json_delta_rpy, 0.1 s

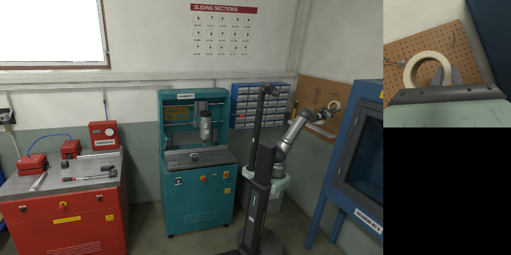R 783 -57 515, 78 -49 39, -41 -87 -27, 20. Base. Camera -1368 -782 1061, 54 75 -38, 81 -58 2

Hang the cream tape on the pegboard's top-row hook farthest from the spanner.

{"arm": {"position": {"x": -1.3, "y": -16.5, "z": 10.2}, "rotation": {"roll": 1.4, "pitch": -2.4, "yaw": -0.5}, "grip": 0.09}}
